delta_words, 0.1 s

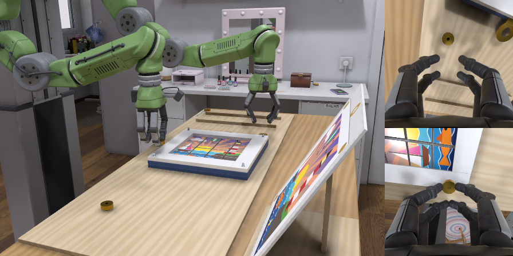R -114 323 977, 1 100 1, -23 1 -97, 20, tips 18 -17 147, 18 18 146, -18 6 143, -18 -6 142. L 221 335 1212, -1 100 1, -100 -1 10, 34, tips 18 25 147, 18 -25 147, -18 -25 147, -18 25 147. Base. Camera 400, -1 29 96, 100 3 0

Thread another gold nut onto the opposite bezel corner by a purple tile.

R left 15 down 5 near 29 ccw 3 close 14t500512496i500483494m500494498r500505498 L down 11 near 31 cw 1 open 1t500500500i500500500m500500500r500500500 B500500500
